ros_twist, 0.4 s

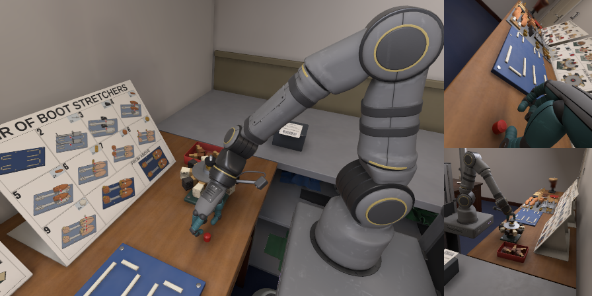R 359 98 37, 2 4 -100, 34 94 4, 16, tips 14 20 90, 14 59 91, 5 37 62. Base. Camera 209 430 486, 30 -80 -53, -92 -38 6

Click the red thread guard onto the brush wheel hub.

twist: {linear: {x: 0.000, y: -0.001, z: -0.064}, angular: {x: 0.00, y: 0.00, z: 0.00}}
gripper: {position: 0.011}
thumb: {thumb_x: 0.000, thumb_y: 0.011, thumb_z: 0.001}
index: {index_x: 0.000, index_y: -0.011, index_z: 0.000}
middle: {middle_x: 0.000, middle_y: 0.000, middle_z: 0.000}
cmd_vel: {linear: {x: 0.000, y: 0.000}, angular: {z: 0.000}}
